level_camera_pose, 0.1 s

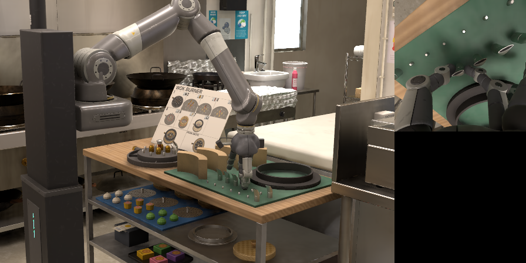R 167 597 1961, -1 100 5, -11 -5 99, 16, tips 0 -21 176, 30 124 157, 0 18 178, -30 122 159. Camera 632, 0 21 98, 100 -1 0
R542649740499600505489495599016t500500500i500500500m500500500r500500500

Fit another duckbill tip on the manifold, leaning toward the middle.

R542649740499600505489495599000t500503500m500496500r500503497
